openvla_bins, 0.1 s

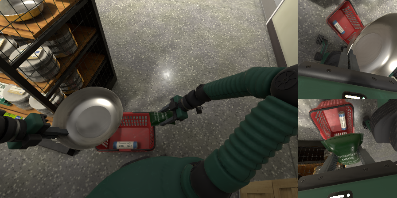R 68 98 750, -60 47 65, 9 84 -53, 57. L -321 129 541, 32 27 91, 73 -68 -6, 3. Base. Head -20 57. Camera 1262, 0 -54 -84

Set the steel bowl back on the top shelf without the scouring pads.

128 128 128 128 128 128 129 127 126 117 128 127 126 0 128 128 128 128 128
